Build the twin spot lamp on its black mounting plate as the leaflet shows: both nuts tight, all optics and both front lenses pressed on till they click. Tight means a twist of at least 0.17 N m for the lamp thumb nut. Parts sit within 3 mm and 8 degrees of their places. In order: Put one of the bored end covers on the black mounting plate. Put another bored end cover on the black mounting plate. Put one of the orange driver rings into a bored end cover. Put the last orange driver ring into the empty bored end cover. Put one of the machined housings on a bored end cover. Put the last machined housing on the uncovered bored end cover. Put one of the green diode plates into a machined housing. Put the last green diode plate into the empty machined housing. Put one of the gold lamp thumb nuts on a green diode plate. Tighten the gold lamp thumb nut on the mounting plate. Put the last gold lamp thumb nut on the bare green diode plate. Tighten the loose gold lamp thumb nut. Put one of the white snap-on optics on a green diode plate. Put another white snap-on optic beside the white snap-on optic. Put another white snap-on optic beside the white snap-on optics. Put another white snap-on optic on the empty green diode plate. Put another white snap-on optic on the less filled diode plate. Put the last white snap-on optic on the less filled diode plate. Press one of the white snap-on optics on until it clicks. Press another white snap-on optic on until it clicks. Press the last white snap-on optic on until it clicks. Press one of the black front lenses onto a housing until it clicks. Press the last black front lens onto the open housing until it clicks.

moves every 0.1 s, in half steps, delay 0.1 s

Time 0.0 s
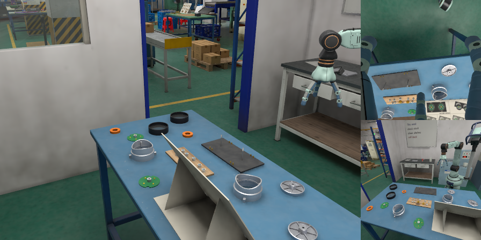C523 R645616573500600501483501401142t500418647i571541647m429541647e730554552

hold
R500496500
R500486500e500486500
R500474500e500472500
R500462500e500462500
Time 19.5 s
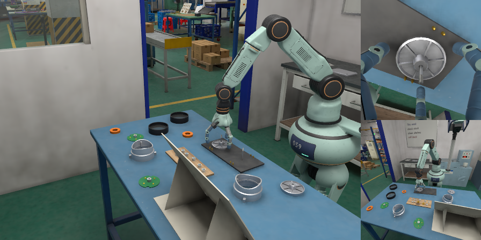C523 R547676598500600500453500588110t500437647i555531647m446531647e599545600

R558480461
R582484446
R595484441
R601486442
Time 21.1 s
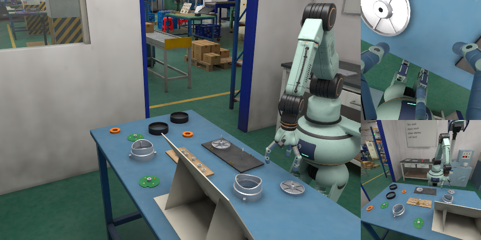C523 R604670534500600501453499588110t500437647i555531647m445531647e631532570

R510500407
R509500426
R507500446
R504500470
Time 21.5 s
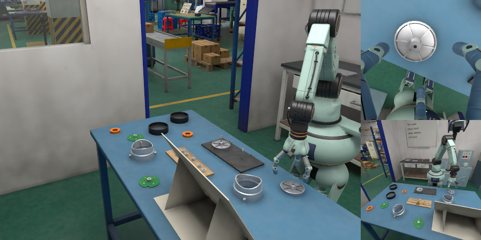C523 R606670515500600500453500588110t500437647i555531647m445531647e632536560

hold
hold
hold
R497522495t500504500i496498500m503498500
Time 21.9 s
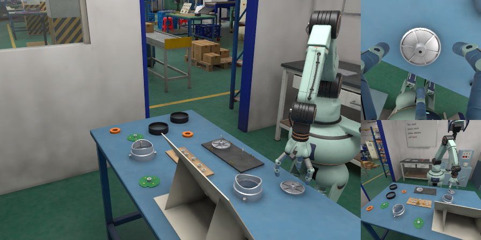C523 R606670513500600500453500588110t500437647i555531647m445531647e633537559

R496544489t500508500i491495500m509495500
R497554490t500504500i496498500m503498500
R498548496t500498500i501501500m499501500
R500538500
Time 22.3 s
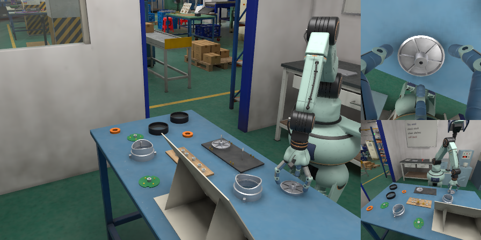C523 R606679511500600500453500588097t500443647i549528647m451528647e630542554

R500528500
R500514500
hold
hold
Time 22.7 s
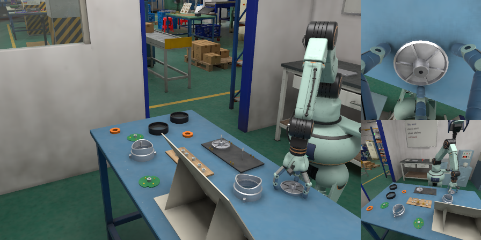C523 R606684511500600500453500588105t500439647i552530647m447530647e628546551

R500500500
Rt500506500i496497500m504498500
hold
Ri496497500m504498500
Ri495498500m504498500
Ri495498500m504498500
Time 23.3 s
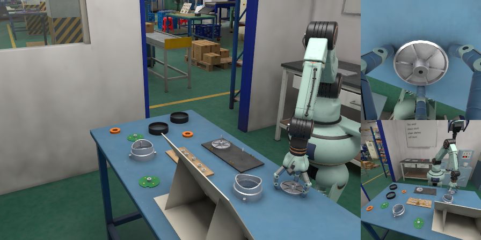C523 R606684511500600500453500588097t500444647i549528647m451529647e628546551

Rt500501500i495498500m504498500
Rt500502500i496497500m504497500
Rt500503500i496497500m504497500
Rt500503500i500499500m504497500
Rt500504500i501501500m500500499
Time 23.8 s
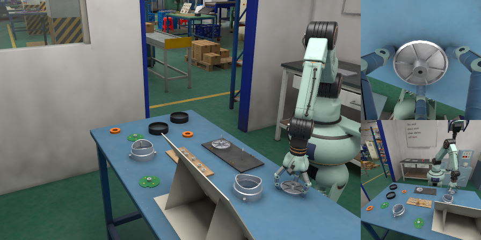C523 R606684511500600500453500588088t500446647i544525647m455526647e628546551

Rt500500499i499500500
Rt500506499i490495499m509495499
Rt500513499i482489497m518490498
Rt500518498i476486495m524486495
R500498500
R500488500m522487496
R498474501
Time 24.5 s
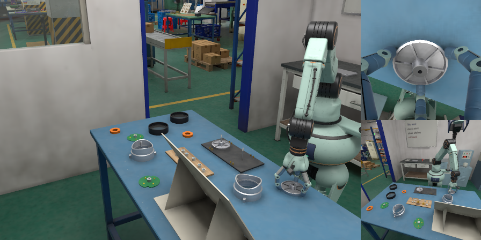C523 R606684511500600500453500588083t500449646i542524646m457524646e628546551

R497454506
R493432516i478488495
R486420533
R476418552
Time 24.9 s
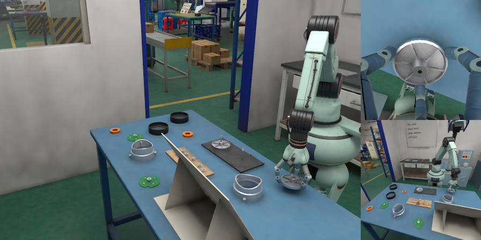C523 R605674513500600500453500588083t500449646i542524646m457524646e630540556

R463442573
R453472592
R449492601
R450498603
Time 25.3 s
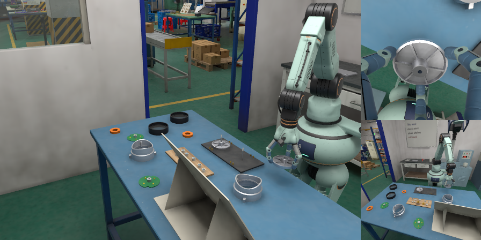C523 R598662528500600499453501588083t500449646i542524646m457524646e632531571

R449500601
R450500603
R449500601
R449500599
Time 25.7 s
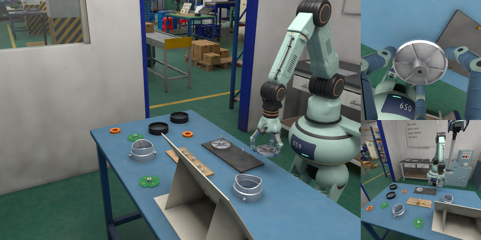C523 R586662550500600499453501588083t500449646i542524646m457524646e628529581

R454500590
R462500576
R468500561
R475500546
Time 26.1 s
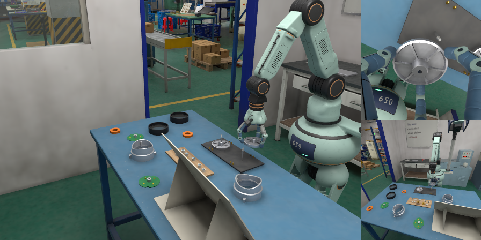C523 R577662570501600499453501588083t500449646i542524646m457524646e625528589

R487500526
hold
hold
hold
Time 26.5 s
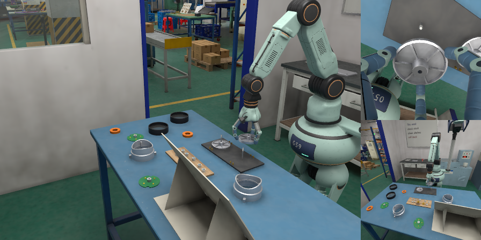C523 R574662576500600500453500588083t500449646i542524646m457524646e623529591

R491500487
R482500471
R476500461
R475500459
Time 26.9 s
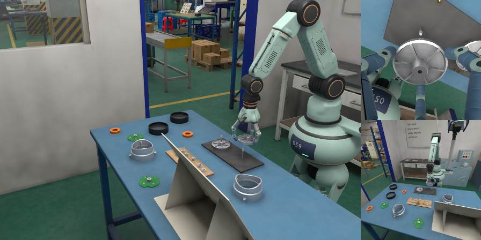C523 R572662573500600500453500588083t500449646i542524646m457524646e622530590

R476502465
R481502474
R489504483
R495508491
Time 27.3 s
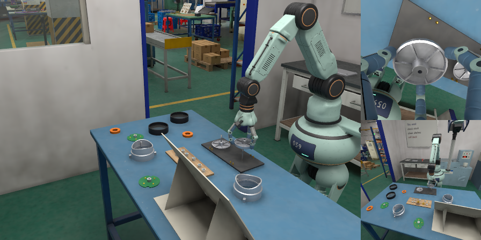C523 R567662566500600500453500588083t500449646i542524646m457524646e618532586

R498510496
R499510498
R500512500
R500516500
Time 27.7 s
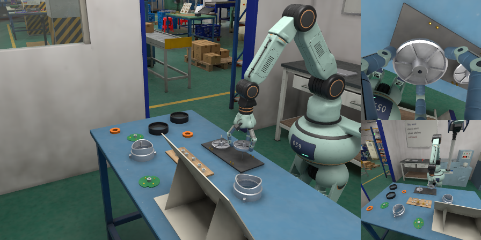C523 R566664565500600500453500588083t500449646i542524646m457524646e617534585

R500524500
R500534500
R500540500
R500540500
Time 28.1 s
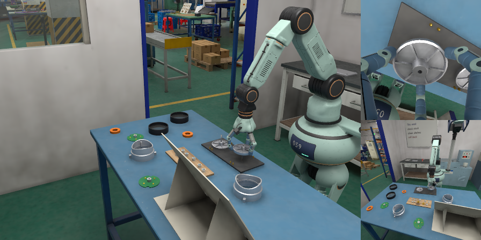C523 R566670565500600500453500588083t500449646i542524646m457524646e613537584

R500538500
R500538500
R501528502
R501514502
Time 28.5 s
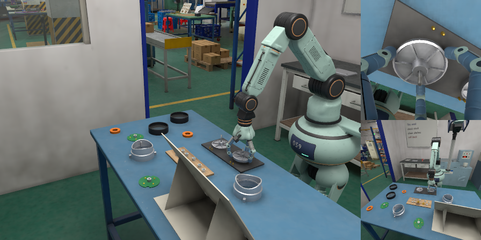C523 R566679565500600500453500588083t500449646i542524646m457524646e608542581

R500504500
hold
R500500500
hold
Rt500513499i483490497m517490497
Rt500504500i494497500m506497500
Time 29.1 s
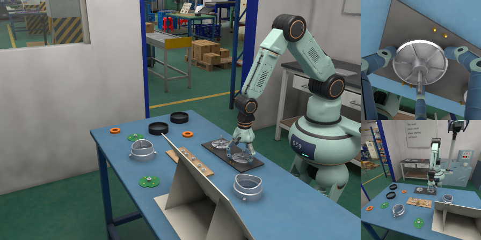C523 R566681565500600500453500588086t500448646i544525647m456525647e607543581

Rt500499500i501501500m499501500
Rt500497500i503502500m497502500
Rt500495500i504502500m496502500
Rt500487500i512507500m488507500
Rt500490500i510506500m490506500
Rt500494500i507504500m493505500
hold
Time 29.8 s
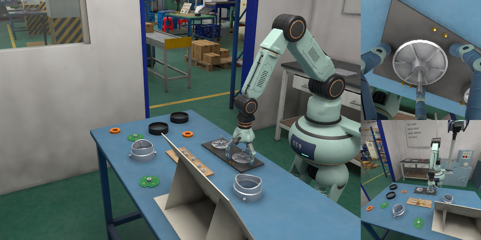C523 R566681565500600500453500588106t500437647i553530647m447530647e607543581

Rt500501500
hold
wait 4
R500492500
R500482500
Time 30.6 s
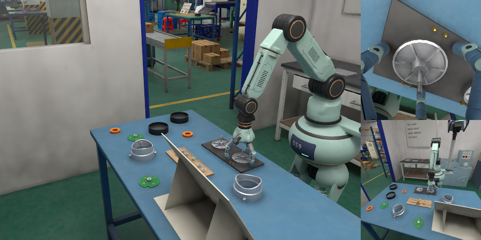C523 R566681565500600500453500588109t500437647i554531647m446532647e607543581

R500472500
R500462500
R500432500
R502412499
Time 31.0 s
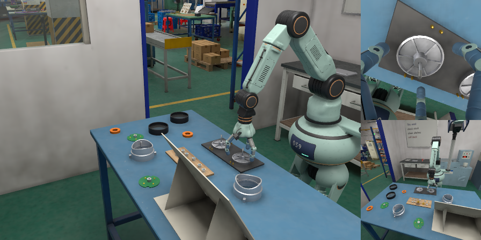C523 R566673565500600500453500588109t500437647i554531647m446532647e610539583

R502438499
R500480500
hold
hold
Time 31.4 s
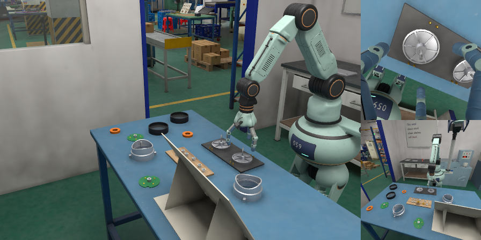C523 R566663565500600500453500588109t500437647i554531647m446532647e618533586

R471500509t500506500i495497500m504497500
R439500518t500512500i490494500m510494500
R412502526i490494500
R394500531t500508500i490494500m510494500
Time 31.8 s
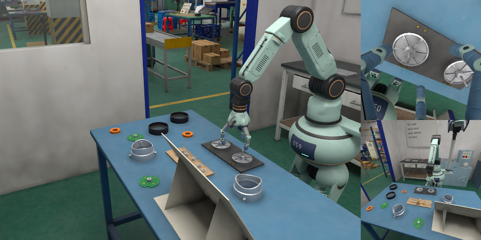C523 R557663567500600500453500588095t500445647i548528647m451528647e615535586

R384500534t500504500i491495500m509495500
R382500535t500503500i496498500m504498500
R381502536t500504500i496498500m504498500
R382502535t500504500
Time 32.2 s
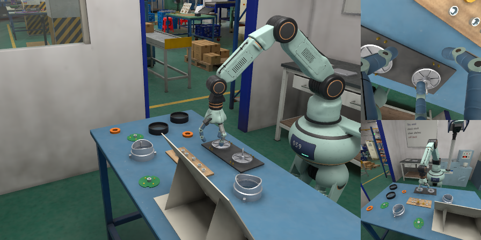C523 R533663575501600500453500588078t500451647i540523647m460523647e602545589

R381500534t500501500i499499500m501499500
R385502532499500503500t500505500i493496499m507496499
R398516531t500501500i499500500m501499500
R418530525t500507499i492495498m508495498
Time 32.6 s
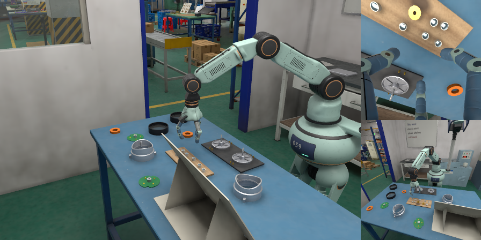C523 R508663583501600500453501588070t500455647i536521646m463521647e587562593

R442540516t500501500i503502500m498501500
R468542508t500499500
R486526503
Rt500498500
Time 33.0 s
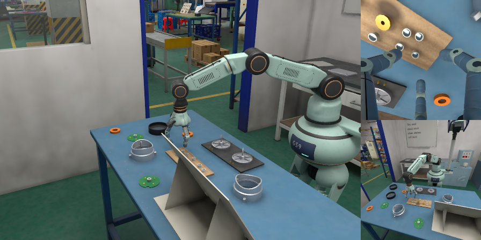C523 R497671586501600500453500588069t500457646i537521646m463521646e579579595

hold
hold
hold
B500499500
B501496500
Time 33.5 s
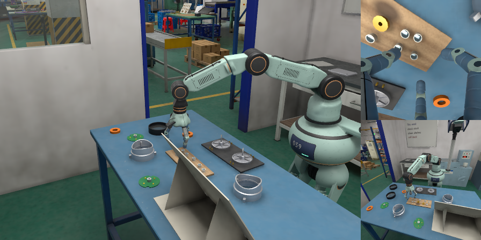C523 R497671586500600500453500588072t500456646i538522646m462522646e579580595

B503492500
B504489500
B504486500
B505483500
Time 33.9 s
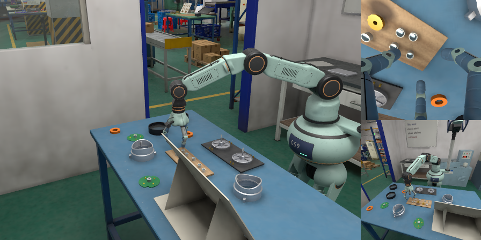C523 R495671588500600500453500588072t500456646i538522646m462522646e577580597

B506480500
B507478500
B508475500
B509473500
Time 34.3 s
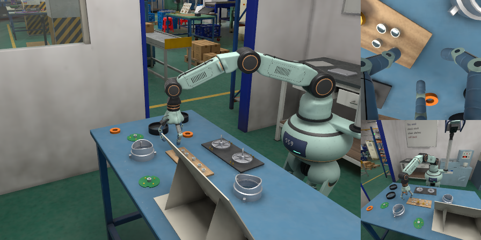C523 R488671594500600500453500588072t500456646i538522646m462522646e570580603

B510471500
B510469500
B510467500
B511465500
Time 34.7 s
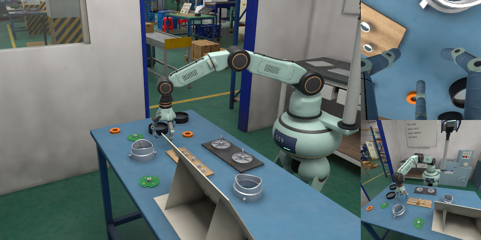C523 R479671603500600500453500588072t500456646i538522646m462522646e561580612

B511464500
B512462500
B512461500
B513461500
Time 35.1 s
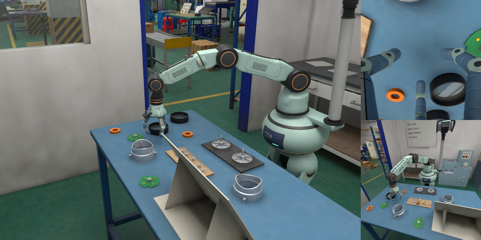C523 R467671615500600500453500588072t500456646i538522646m462522646e549580624

B513461500
B512461500
B512461500
B512461500
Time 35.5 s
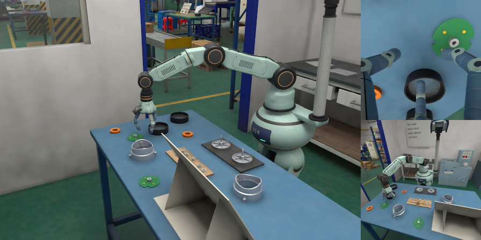C523 R454672627500600500453500588072t500456646i538522646m462522646e536580636

B512462500
B512462500
B512463500
B511466500
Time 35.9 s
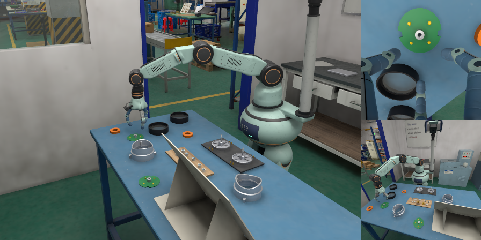C523 R442671640500600500453500588072t500456646i538522646m462522646e523580649

B511467500
B510468500
B509471500
B508473500
